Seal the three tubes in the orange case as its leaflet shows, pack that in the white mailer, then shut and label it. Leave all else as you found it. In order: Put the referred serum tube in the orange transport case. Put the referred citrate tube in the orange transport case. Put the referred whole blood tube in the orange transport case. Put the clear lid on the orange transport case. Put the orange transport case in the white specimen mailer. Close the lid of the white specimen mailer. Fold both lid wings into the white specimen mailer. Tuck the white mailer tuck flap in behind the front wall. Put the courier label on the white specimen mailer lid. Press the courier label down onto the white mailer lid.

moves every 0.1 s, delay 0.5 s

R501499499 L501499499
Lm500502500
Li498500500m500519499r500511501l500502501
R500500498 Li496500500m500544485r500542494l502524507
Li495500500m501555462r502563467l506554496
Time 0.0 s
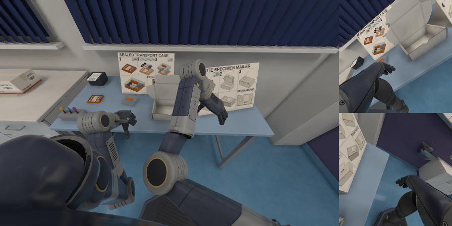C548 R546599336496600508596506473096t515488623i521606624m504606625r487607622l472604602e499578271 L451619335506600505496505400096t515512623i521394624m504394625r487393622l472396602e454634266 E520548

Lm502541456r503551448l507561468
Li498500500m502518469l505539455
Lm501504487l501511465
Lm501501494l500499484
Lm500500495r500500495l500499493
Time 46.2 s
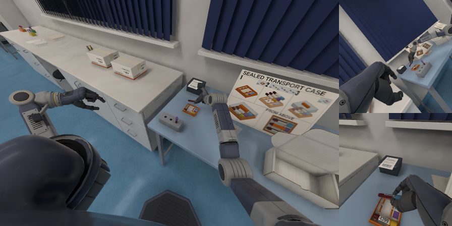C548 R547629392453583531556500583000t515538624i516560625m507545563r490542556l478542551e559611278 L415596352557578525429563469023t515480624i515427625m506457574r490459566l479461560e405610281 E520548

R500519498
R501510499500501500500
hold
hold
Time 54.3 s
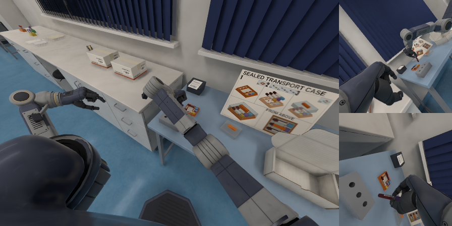C548 R518611362542590487535498594001t515534624i516556625m506544565r490541557l478541552e535591289 L415596352557578525429563469023t515480624i515427625m506457574r490459566l479461560e405610281 E520548

R523502513506505516500
R521503512506505516500
R520506512506505516500
R519509512507504516500e515510495
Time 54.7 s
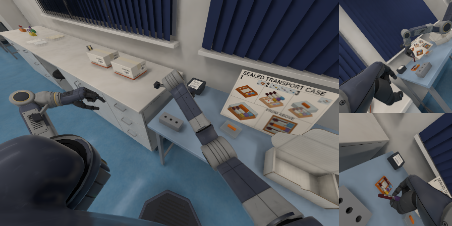C548 R525610369519598494541498591001t515534624i516556625m506545563r490542556l478541551e543595289 L415596352557578525429563469023t515480624i515427625m506457574r490459566l479461560e405610281 E520548

R518513511507505516500
R516516510506505516500
R513519510506505516500
R511522510506505516500
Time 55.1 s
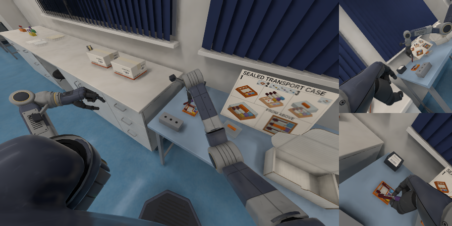C548 R533612375494600503548501588001t515534624i516556625m506545562r490543556l478541551e549599287 L415596352557578525429563469023t515480624i515427625m506457574r490459566l479461560e405610281 E520548

R511524510506505516500
R509521508506505514500
R507515504504504510500
R505508502503502505500
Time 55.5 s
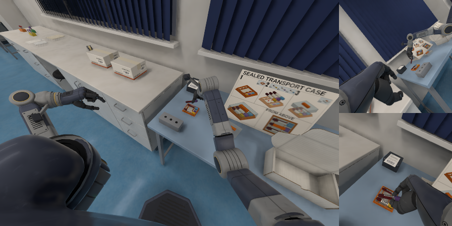C548 R540618381471595513553505584001t515534624i516556625m506545562r490543556l478541551e555604284 L415596352557578525429563469023t515480624i515427625m506457574r490459566l479461560e405610281 E520548

R502503501502501502500
R500501499
R500500499500500501500
hold
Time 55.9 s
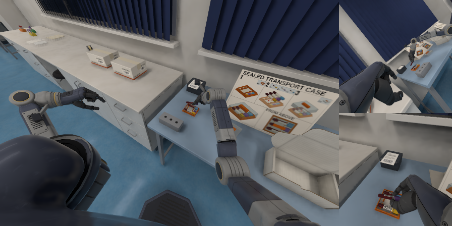C548 R543627386452585523558510581001t515534624i516556625m506545562r490543556l478541551e557610279 L415596352557578525429563469023t515480624i515427625m506457574r490459566l479461560e405610281 E520548

hold
hold
R501508499501499501500
R501517499501498502500
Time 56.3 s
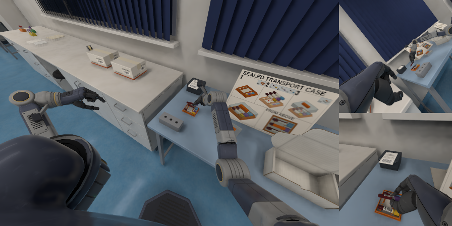C548 R544629387450583525558511580001t515534624i516556625m506545562r490543556l478541551e557611278 L415596352557578525429563469023t515480624i515427625m506457574r490459566l479461560e405610281 E520548

R501522499
R501521500501499502500
R501516499
R501510498
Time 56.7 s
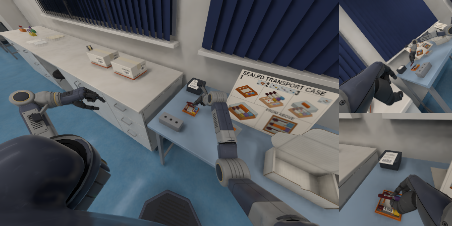C548 R543629387449582525558511581001t515534624i516556625m506545562r490543556l478541551e557611278 L415596352557578525429563469023t515480624i515427625m506457574r490459566l479461560e405610281 E520548

hold
R500501499
hold
hold
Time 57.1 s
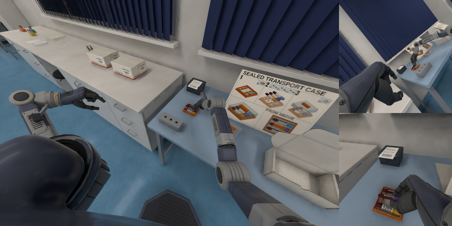C548 R544639387446581525556512582001t515534624i516556625m506545562r490543556l478541551e557613276 L415596352557578525429563469023t515480624i515427625m506457574r490459566l479461560e405610281 E520548

hold
Rt502509497i502492497
Rt500503499i500498499
Rt500499500i500501500
Rt500497500i500502500
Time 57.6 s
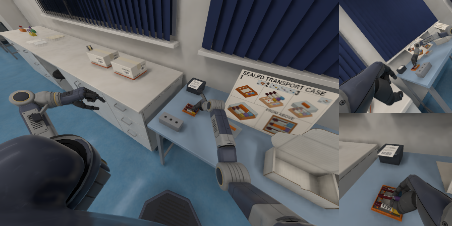C548 R544641387446580525556512582001t515534624i516556625m506545562r490543556l478541551e557614275 L415596352557578525429563469023t515480624i515427625m506457574r490459566l479461560e405610281 E520548

Rt500497500i500502500
hold
R501496498i499503500m500500502r500499501l500499501
R501483498i499503500m500497504r500499502l500499504
R501471499i499503500m500499505r500498506l500499503
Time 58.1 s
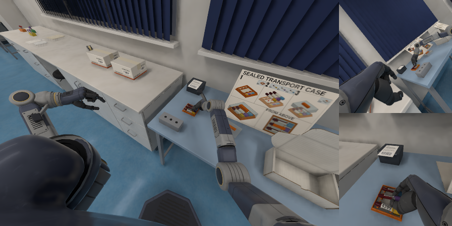C548 R544641387446580525556512582003t515534624i516558625m506545562r490543556l478541551e557613275 L415596352557578525429563469023t515480624i515427625m506457574r490459566l479461560e405610281 E520548

R501466499m500499508r500499504l501499506
R500469499t500499501r500498506
R500481499m500500505r500499505l501499504
R500492499
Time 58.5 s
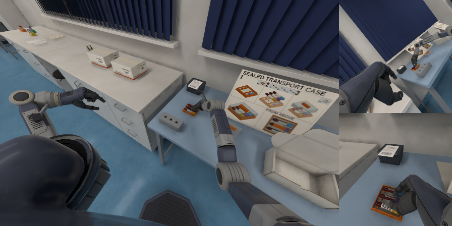C548 R544640387446580525556512582007t515531624i516560625m506545563r490543556l478541551e557613275 L415596352557578525429563469023t515480624i515427625m506457574r490459566l479461560e405610281 E520548

Rm500500502
hold
Rr500500501
hold
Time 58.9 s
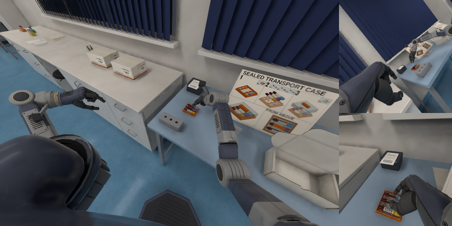C548 R544627387446580525556512582008t515531624i515563625m507543571r490541562l479539557e558611278 L415596352557578525429563469023t515480624i515427625m506457574r490459566l479461560e405610281 E520548

Ri500501501
Rt500495501i500508502m499500506
Rt500482502i500519502m498507525
Rt500469501i503530501m497531545
Rt501466498i507532498m498552543
Rt501474496i507523497m501553525
Ri506512497m503534507
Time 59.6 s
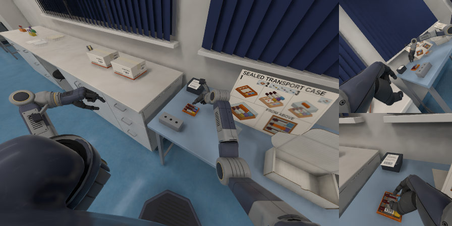C548 R544626387446580525556512582009t514530625i515564626m507543574r490540566l479539559e558610279 L415596352557578525429563469023t515480624i515427625m506457574r490459566l479461560e405610281 E520548

Rm503516500
Rm501506499
hold
R504499496499500499500t500511501i500493501m500494499
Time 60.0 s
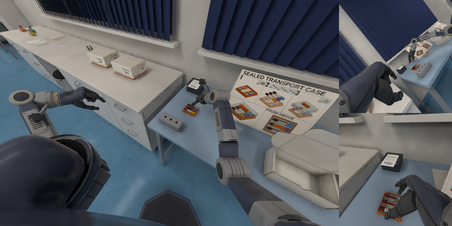C548 R544626387446580525556512582078t515497625i520598626m503581624r490540566l479539559e558610279 L415596352557578525429563469023t515480624i515427625m506457574r490459566l479461560e405610281 E520548

R512498489498501496500i500488501m500488500
R522498482496502493500t500515501i500487501m500488500
R531497475494503491500t500513500i500489500m500487500
R536496470493504489500t500513500i500489500m500488500
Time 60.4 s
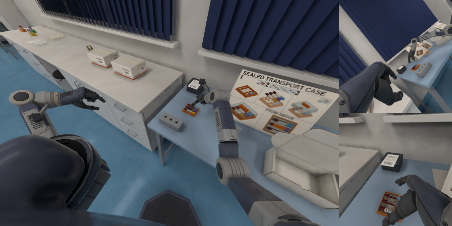C548 R544626387446580525556512582096t515488623i524606624m506606625r490540566l479539559e558610279 L415596352557578525429563469023t515480624i515427625m506457574r490459566l479461560e405610281 E520548

R537497468493504488500t500513500i500489500m500488500
R537498468493504488500t500513500i500489500m500488500
R538498468493504487500t500511500i500489500m500488500
R538497468492504487500t499500500i500499500m500499500
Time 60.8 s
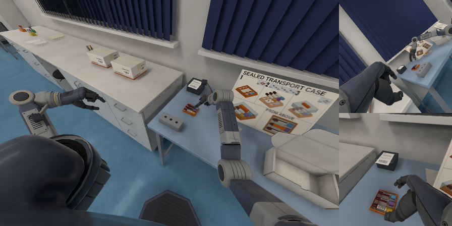C548 R551625382453585522559511580077t515502624i524593626m506594625r490540566l479539559e559611277 L415596352557578525429563469023t515480624i515427625m506457574r490459566l479461560e405610281 E520548

R537498468492504488500t500505499i500497499m500497499r500500498l500500499
R537498468492504488500t500502500i500496500m500497500r499500500l500500501
R538499468492503488500t500504500i500495500m500496500l500501500
R534498472493503489500t500499500i500499500m500500501r500500501l500500501
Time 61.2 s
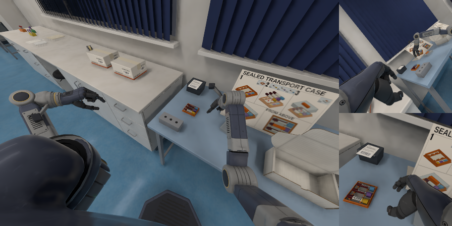C548 R567625368470594516566508575046t515518624i524579626m506578625r490540566l479539559e563615273 L415596352557578525429563469023t515480624i515427625m506457574r490459566l479461560e405610281 E520548

R525499479495503492500t500502500i500498500m500499500
R516499487497502495500t500508499i500496499m500496499r500500498l500500498
R508499493t500501500i500499500m500499500r499500500l501500500
R503500497499500499500t500498500m500499500r500500501
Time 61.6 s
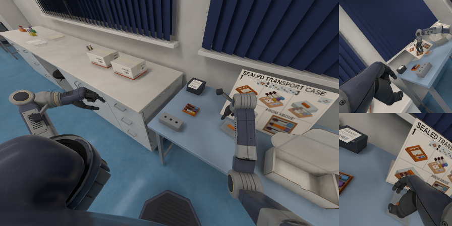C548 R584624354489599506571504570036t515522624i524573625m506573625r490540565l479539559e567617269 L415596352557578525429563469023t515480624i515427625m506457574r490459566l479461560e405610281 E520548

R502500498r500500501l500500501
hold
hold
R501507499501500500500
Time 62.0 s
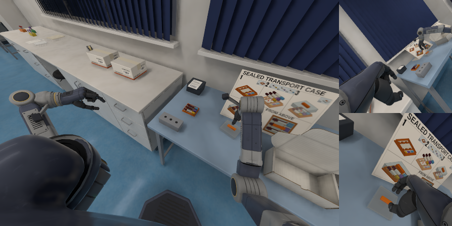C548 R594624346499600500574501568029t515526624i524570625m506571625r490540565l478539559e570619266 L415596352557578525429563469023t515480624i515427625m506457574r490459566l479461560e405610281 E520548

R501515499
R501520499
R501522500501501499500
R501520499
R501516499
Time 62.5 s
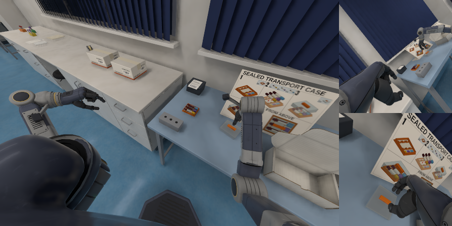C548 R594624346500600499574501568034t515523624i524571625m506571625r490540566l478539560e570619266 L415596352557578525429563469023t515480624i515427625m506457574r490459566l479461560e405610281 E520548

R501512499
R500508499
hold
hold
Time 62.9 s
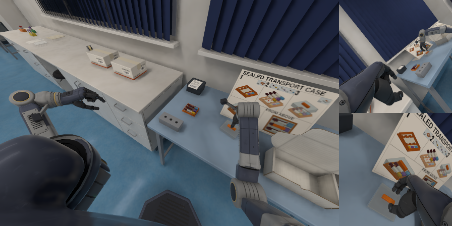C548 R595632346500600500574500567034t515522624i524571625m506571625r490540566l478539560e569622262 L415596352557578525429563469023t515480624i515427625m506457574r490459566l479461560e405610281 E520548

hold
R501500498t500505500i500495500m500496500
hold
Ri500495500m500496500
